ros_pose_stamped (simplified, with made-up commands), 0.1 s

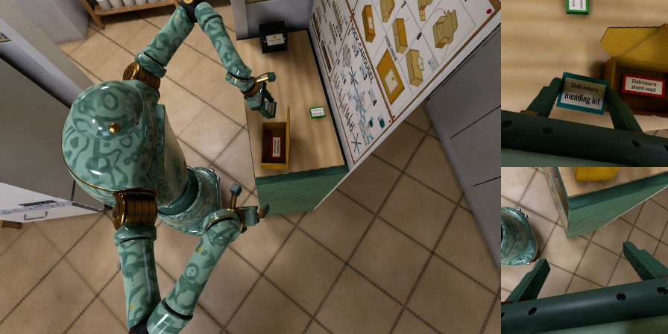R 426 -254 141, 29 35 -89, 96 -12 27, 110. L 555 144 98, 49 -12 -87, -25 -97 -1, 68. Base. Camera 469 -402 911, -2 35 -93, 99 -12 -7
right_pose: {position: {x: 0.4259, y: -0.2540, z: 0.1414}, orientation: {x: -0.711, y: -0.663, z: -0.234, w: 0.030}}
right_gripper: {position: 0.1098}
left_pose: {position: {x: 0.5546, y: 0.1438, z: 0.0981}, orientation: {x: 0.958, y: -0.123, z: 0.258, w: 0.029}}
left_gripper: {position: 0.0680}
base: {forward: 0.0000, left: 0.0000, turn_left: 0.000}

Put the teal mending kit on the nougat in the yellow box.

right_pose: {position: {x: 0.4257, y: -0.2540, z: 0.1414}, orientation: {x: -0.711, y: -0.663, z: -0.234, w: 0.030}}
left_pose: {position: {x: 0.5485, y: 0.0835, z: 0.1026}, orientation: {x: 0.959, y: -0.111, z: 0.258, w: 0.026}}
left_gripper: {position: 0.0632}
